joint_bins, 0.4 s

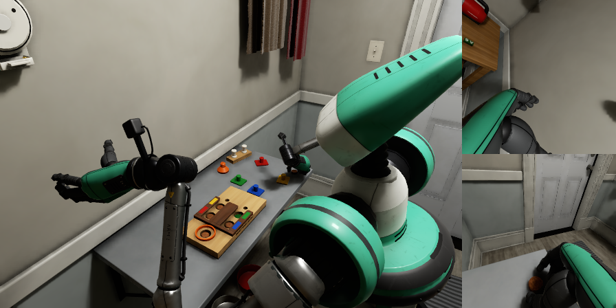R joints 100 68 -121 106 -133 95 2, 463 -468 24, 43 -29 -85, -55 -83 0, 23, tips 15 20 125, 15 74 126, 7 43 74, -10 41 66, -21 39 59. L joints 38 52 13 136 22 -98 140, 493 396 456, 99 -14 -4, -12 -93 35, 96, tips 15 12 123, 21 -106 124, 4 -106 125, -13 -107 122, -28 -104 102. Torso joints 231. Base. Camera -78 595 771, 57 -65 -50, -76 -65 -1

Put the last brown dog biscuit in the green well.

131 123 118 124 130 122 133 62 128 128 128 128 128 128 128 128 128 128 128 128 128 128 128 128 128 128 128 128 128 128 255 128 128 128 128 128 128 128 128 128 128 128 128 128 128 128 128 128 128 128
